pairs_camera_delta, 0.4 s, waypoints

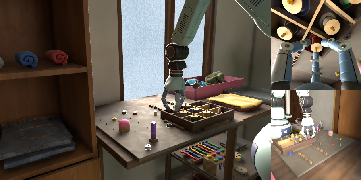R 173 83 971, 0 97 25, -84 13 -53, 30, tips 0 -22 146, 19 12 145, -21 12 147. Base. Camera 366, -2 -97 -23

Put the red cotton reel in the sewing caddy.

position x=-4 y=-13 z=-2 rotation rx=+0.0 ry=+1.0 rz=+0.2 grip=+4 thumb thumb_x=+0 thumb_y=+1 thumb_z=+0 index index_x=+5 index_y=+2 index_z=+2 middle middle_x=+0 middle_y=+0 middle_z=+0
